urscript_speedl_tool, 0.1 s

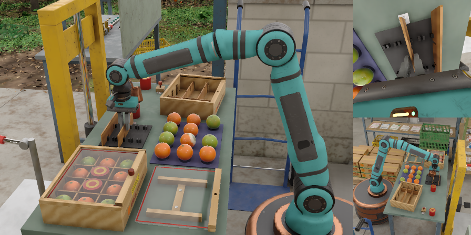R -213 719 1326, 0 100 0, -99 0 16, 12. Base. Camera 1570, -1 46 89, 100 2 0

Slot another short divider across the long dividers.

speedl(in_tool([0.000, 0.000, 0.000, 0.00, 0.00, 0.00]), a=5)
rq_move(255)
set_base([0.000, 0.000, 0.00])
